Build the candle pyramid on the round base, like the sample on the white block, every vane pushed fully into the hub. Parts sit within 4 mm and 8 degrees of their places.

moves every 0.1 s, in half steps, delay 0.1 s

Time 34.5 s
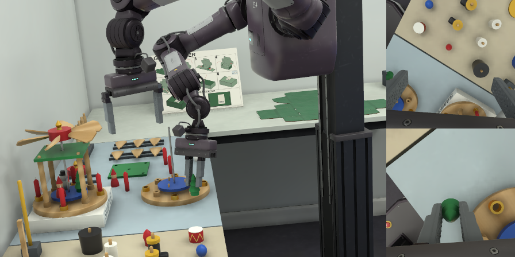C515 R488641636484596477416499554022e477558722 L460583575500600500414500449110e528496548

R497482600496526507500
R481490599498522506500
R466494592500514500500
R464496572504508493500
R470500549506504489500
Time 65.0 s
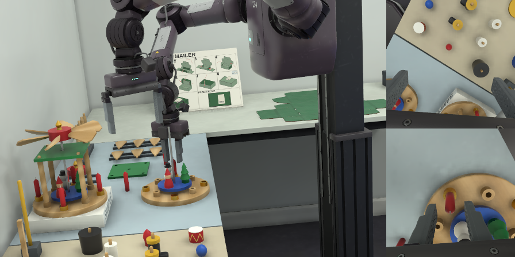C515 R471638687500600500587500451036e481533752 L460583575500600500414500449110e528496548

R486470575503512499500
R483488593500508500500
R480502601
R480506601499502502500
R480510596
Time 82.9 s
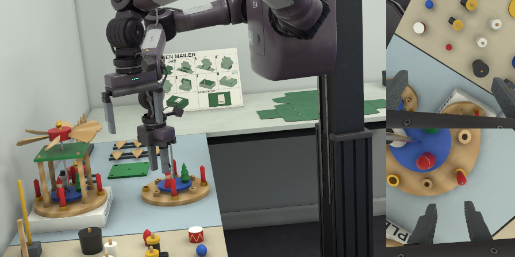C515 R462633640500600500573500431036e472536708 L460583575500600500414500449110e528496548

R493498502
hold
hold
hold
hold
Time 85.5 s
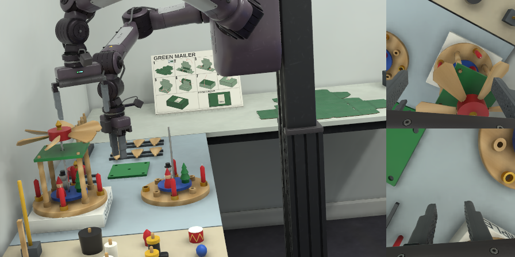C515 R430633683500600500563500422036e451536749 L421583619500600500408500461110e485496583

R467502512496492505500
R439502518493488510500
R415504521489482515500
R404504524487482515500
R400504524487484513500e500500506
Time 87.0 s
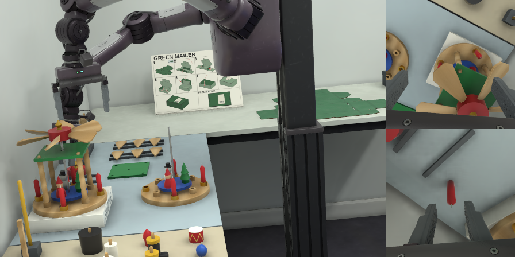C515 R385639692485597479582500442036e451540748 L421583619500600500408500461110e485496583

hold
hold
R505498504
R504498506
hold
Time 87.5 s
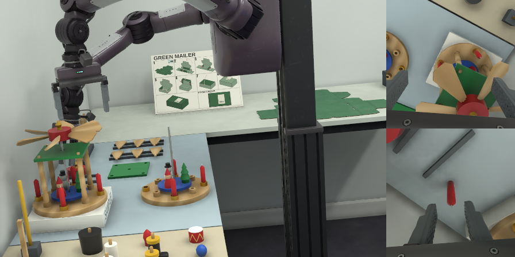C515 R386639693485597479582500442036e451540749 L421583619500600500408500461110e485496583

hold
R504498501
hold
R504504501
R503514499
R500524494
R497534491
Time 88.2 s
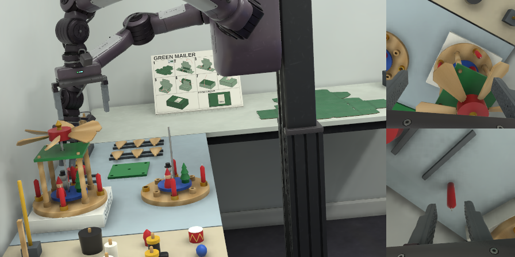C515 R385642692485597479582500442036e452542746 L421583619500600500408500461110e485496583

R497538491
R500534494
R501524496
R501516498
R502510501
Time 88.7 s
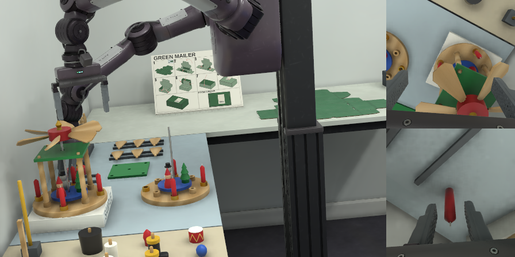C515 R384651690485597479582500442036e453548738 L421583619500600500408500461110e485496583

hold
hold
R505496504499500502464
hold
hold
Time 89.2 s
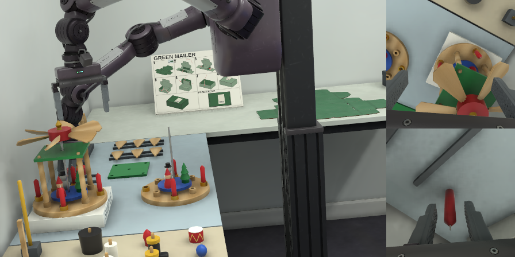C515 R384652690485597479582500442036e454550737 L421583619500600500408500461110e485496583

hold
hold
hold
hold
hold
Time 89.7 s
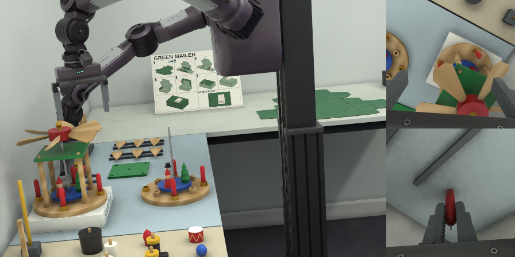C515 R384652690485597479582500442013e454550737 L421583619500600500408500461110e485496583

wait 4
R505498504
hold
hold
R508488502500498500500
R515476500
R537466491501496498500
R563462480501494498500e490466545
R582464474500494500500e494464551
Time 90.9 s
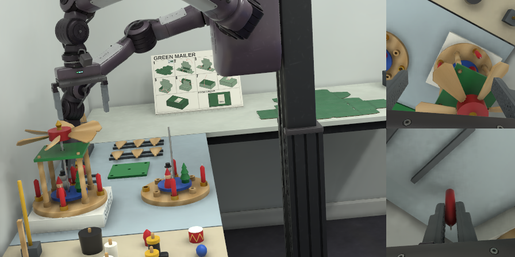C515 R389647688486597479583500444013e452543746 L421583619500600500408500461110e485496583

R591468471500494500500
R595472467
R595476465501496498500
R595480465501496498500
R594484463500496500500e499494497
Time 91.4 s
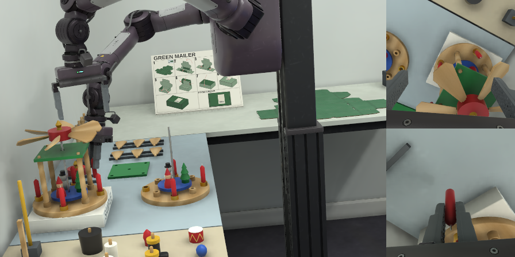C515 R414639678486597479586501448013e452539755 L421583619500600500408500461110e485496583

R596494464500496500500
R596500464499494497500
R596504464
R591508464500496500500e501516471
R577508470499496502500e501512471
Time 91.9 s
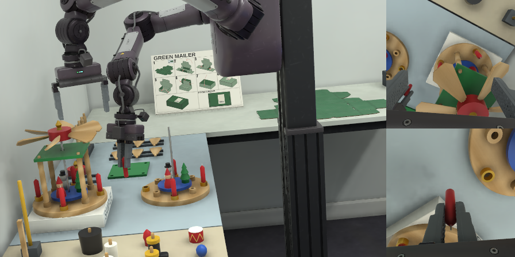C515 R440638668488597478587500451013e452542751 L421583619500600500408500461110e485496584

R559508479e501510477
R535516490498498499500
R511520499
R499514502
hold
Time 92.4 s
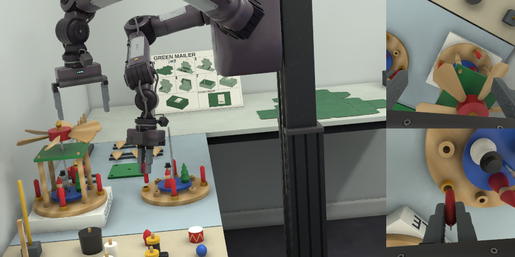C515 R450642664488597477588500453013e452545747 L421583619500600500408500461110e485496584

hold
hold
hold
hold
R499498502
hold
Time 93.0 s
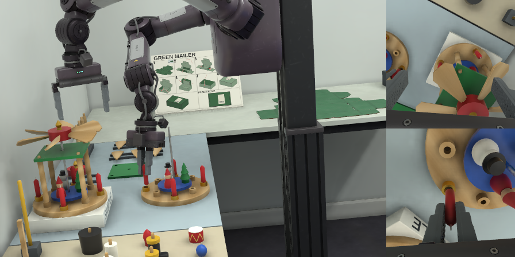C515 R450643663488597477588500453013e452545747 L421583619500600500408500461110e485496584

R500498500
hold
hold
R502500501
R500504500499500502500
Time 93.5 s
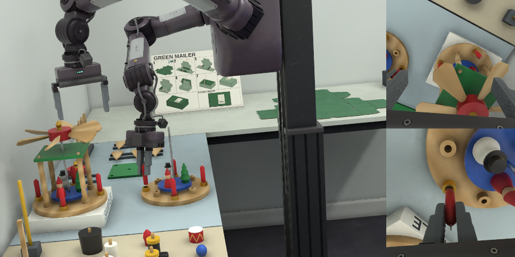C515 R450643663488597477588500453013e452545747 L421583619500600500408500461110e485496584

R500508500
R502508501
R503510503
R503514503
R501514503
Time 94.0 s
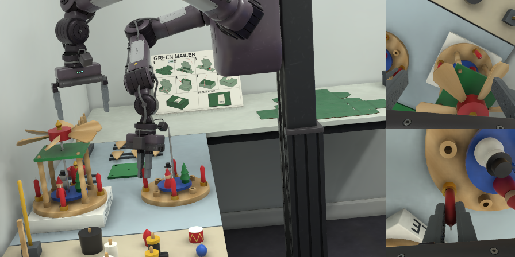C515 R450646663487596477588500453013e452547747 L421583619500600500408500461110e485496584

R502510501
R502506501
hold
hold
R502498501500500500523
hold
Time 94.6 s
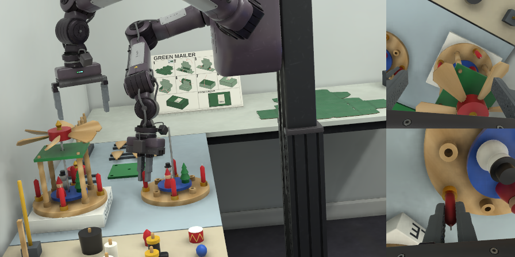C515 R450648663487596477588500453013e453548746 L421583619500600500408500461110e485496584

hold
hold
hold
hold
R503496505
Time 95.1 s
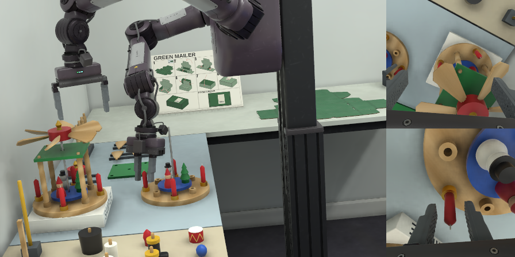C515 R450648663487596477588500453036e453548746 L421583619500600500408500461110e485496584

R504486508
R504472508
R506454514
R507438525501500498500e494464525
R497426541501502498500e495454542
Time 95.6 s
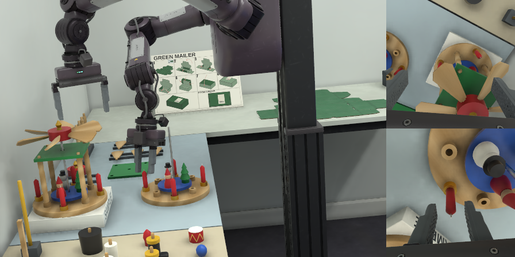C515 R451638666488596477588500453036e452542751 L421583619500600500408500461110e485496584

R488426557501504498500e499454563
R474438569e506458573
R462456580499502497500e515462578
R455472587e522474581
R451482587501502498500
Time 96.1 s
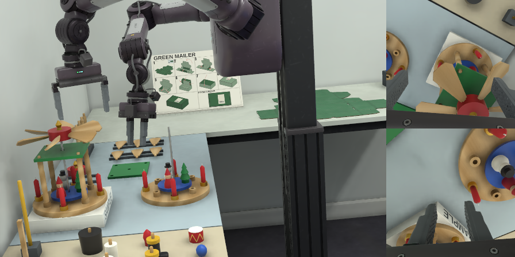C515 R442623686489597477587498451036e455531772 L421583619500600500408500461110e485496584

R449484587
R448486588
R448488588500502500500
R447488588e531488548
R447490588500502500500e529484541
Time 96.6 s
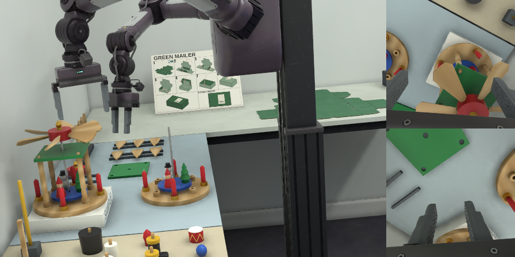C515 R427619710489597477586498450036e464528790 L421583619500600500408500461110e485496583

R447490586500502500500
R447490586500504500500
R447490586
R447492586501502503500
R445494585501502503500e510494509
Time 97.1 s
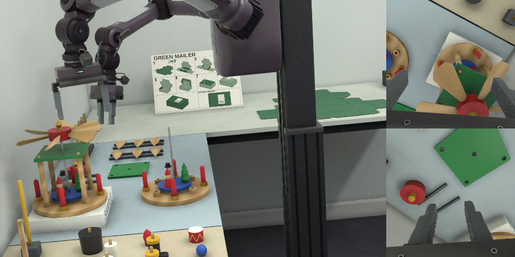C515 R411617734488597477585498448036e471526799 L421583619500600500408500461110e485496583

R445494585e503492503
R445494585502504501500e497494497
R445496585e490500491
R443498585499502502500e486500485
R444498583499502502500
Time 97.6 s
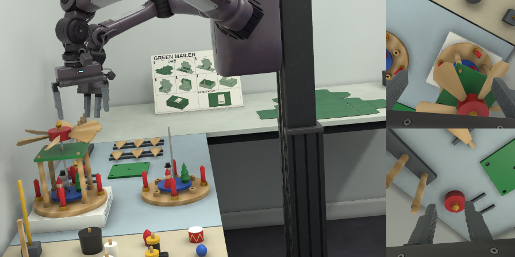C515 R395617758487597477584498446036e471524799 L421583620500600500408500461110e485496583

R446496582501504503500
R455498569501506503500
R463500555501506503500
R478510529
R493518502
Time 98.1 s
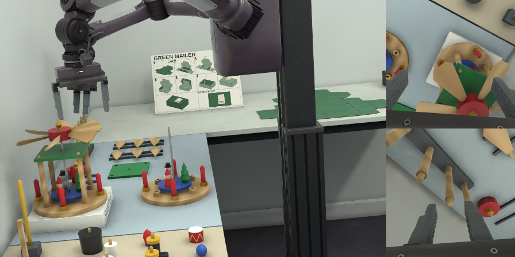C515 R383617775485596478582500443036e466526793 L421583620500600500408500461110e485496583

R501514496
R503502497
hold
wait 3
R503498497
hold
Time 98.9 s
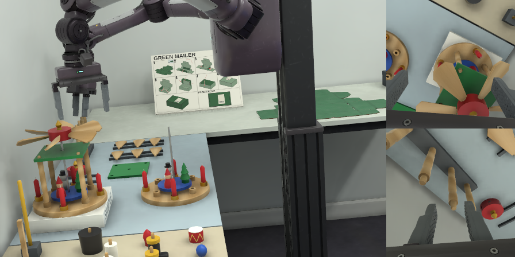C515 R383619775485596478582500443036e466527793 L421583620500600500408500461110e485496583

R505498497
hold
hold
hold
R501512496
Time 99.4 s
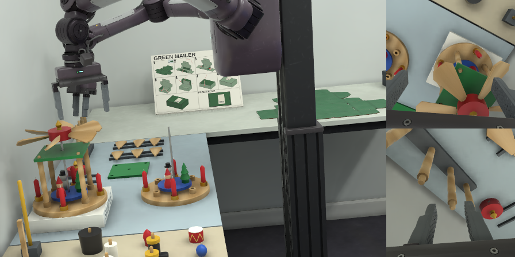C515 R383619775485596478582500443036e466527793 L421583620500600500408500461110e485496583

R501530492
R499546489
R497552489
R498548487
R499538489502502501500
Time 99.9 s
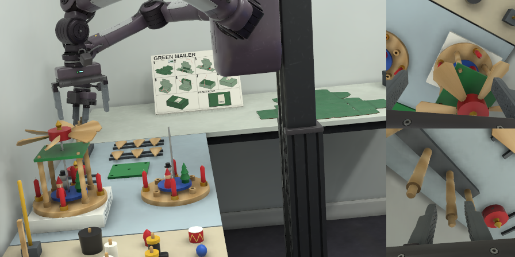C515 R382632772485597478582500443036e463534788 L421583620500600500408500461110e485496583

R500528494
R501518496500500500500
R501508496
hold
hold
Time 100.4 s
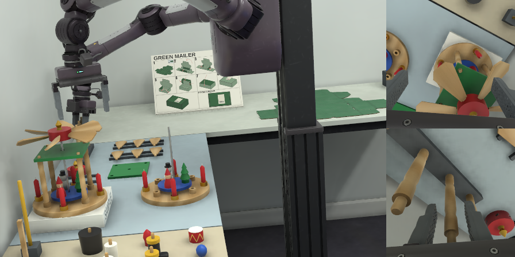C515 R381637771485597479582500442036e462537786 L421583620500600500408500461110e485496583

R504498499500500500464
hold
hold
hold
hold
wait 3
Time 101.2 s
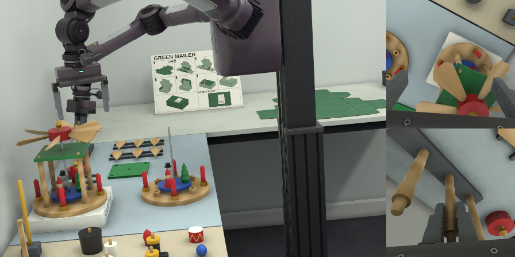C515 R381637771485597479582500442014e462537786 L421583620500600500408500461110e485496583

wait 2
R504484499
R504466499
R509446492e503466509
R519432481500502500500
R538430462502504501500
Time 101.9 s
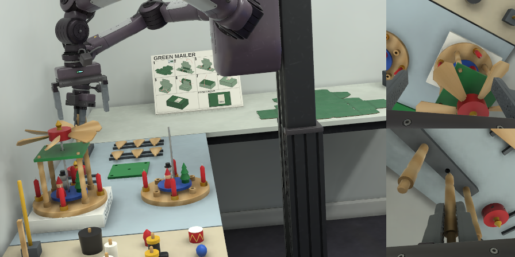C515 R383626769485597479581500442014e464530790 L421583620500600500408500461110e485496583

R554438444502504501500
R562450430
R567462423499502497500
R567470421
R566476418500502500500e505488504
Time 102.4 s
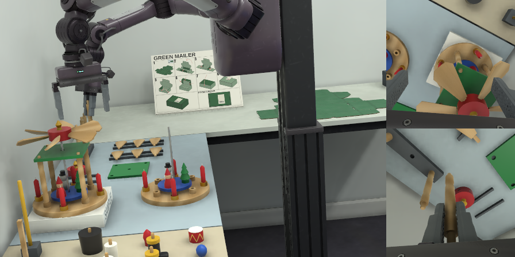C515 R399613750484597480580501439014e472525800 L421583620500600500408500461110e485496583

R565478416500502500500
R564480413500502500500
R562482411500502500500
R560484410
R558486410498502499500e470492463
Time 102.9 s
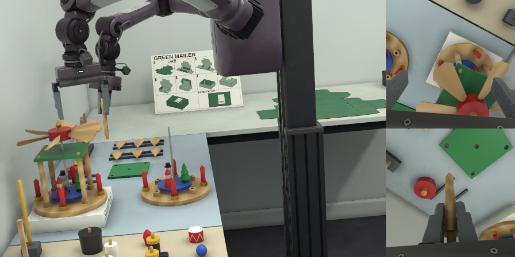C515 R416608726483597481578501438014e470523797 L421583619500600500408500461110e485496584

R557488409
R555488408500502500500
R557490407
R555494408498502499500
R553496408498502499500e462498429
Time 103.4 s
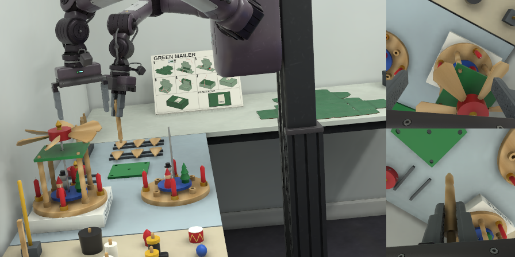C515 R431606700483597481577501436014e460522783 L421583619500600500408500461110e485496584

R555500408e462496414
R555502408500502500500
R555506408
R554508410498502499500
R552512410498504499500
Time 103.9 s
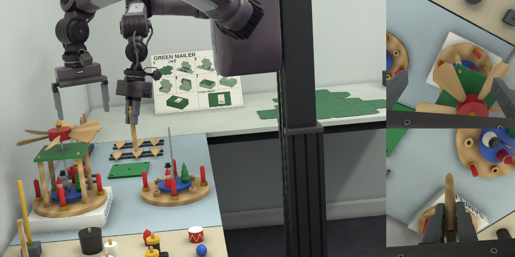C515 R446607673483597481576500435014e451523758 L421583619500600500408500461110e485496584

R552520412e493514397
R548534417499502502500e501518399
R545548426
R532560447498504499500
R518566470
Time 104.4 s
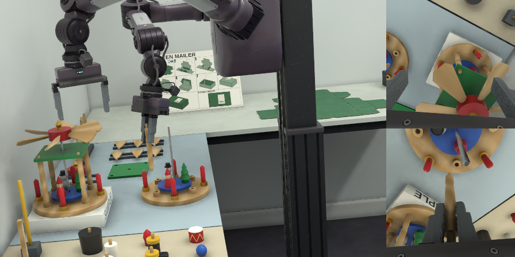C515 R458619651483597482573500432014e452530732 L421583619500600500408500461110e485496584

R509556490
R504536499
R501518503
hold
hold
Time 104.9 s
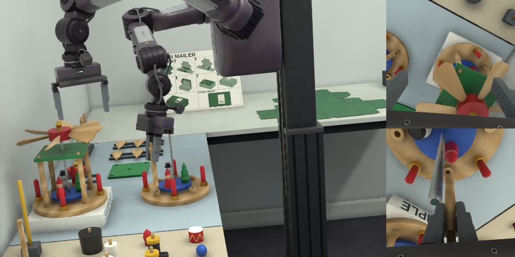C515 R459628650483597481573500432014e453536730 L421583619500600500408500461110e485496584

hold
hold
hold
R503498505
R503498505
R501498504
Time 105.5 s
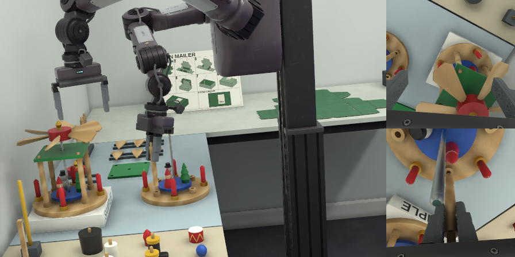C515 R459628650483597481573500432014e452536730 L421583619500600500408500461110e485496584

hold
hold
hold
R501504503499500502500
R501510503
R504514501
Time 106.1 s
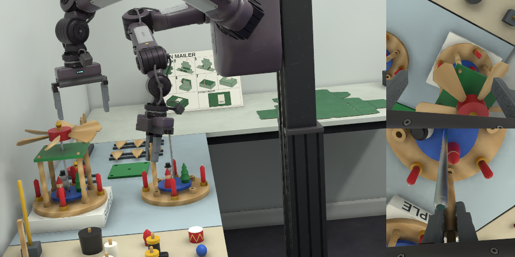C515 R458629650482597481573500432014e453537731 L421583619500600500408500461110e485496584

R502516501e502502494
R501516503
R501514503
hold
hold
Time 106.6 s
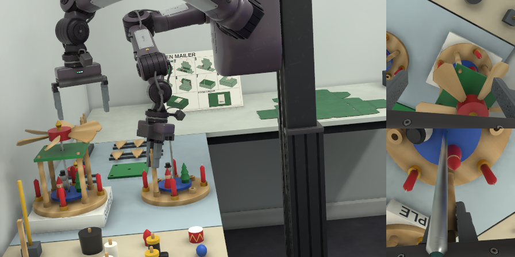C515 R458633650482597481573500432014e453538730 L421583619500600500408500461110e485496584

hold
R503500503499500502522
hold
R501498503500500500500
hold
hold
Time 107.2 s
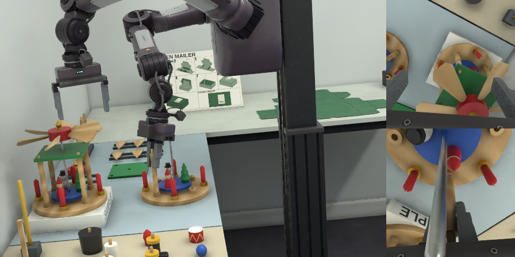C515 R458633650482596481573500432024e453538730 L421583619500600500408500461110e485496584

hold
hold
hold
R503492503
R506480506
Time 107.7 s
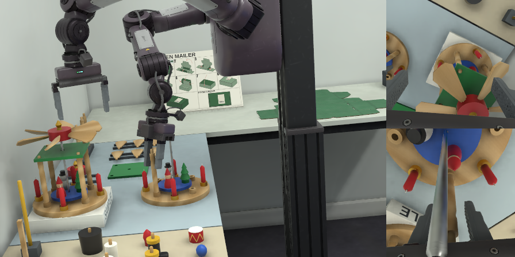C515 R459632650482596481573500432036e453538730 L421583619500600500408500461110e485496584

R510458509
R514436515500502500500
R516416522500504500500
R516404528501504498500e495444523
R514398534501506498500e499418523
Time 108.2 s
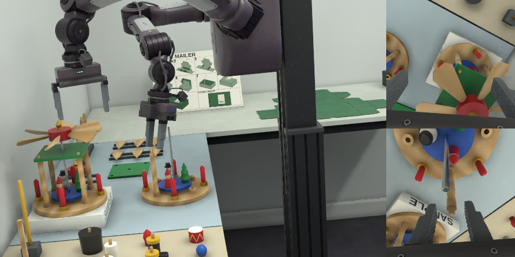C515 R461616654482596481572500431036e452532734 L421583619500600500408500461110e485496584

R512398540501506498500e507398532
R507400549501506498500e516390543
R503404556503506499500e522396555
R496412566503506499500e530408569
R488424578501508498500e531434588
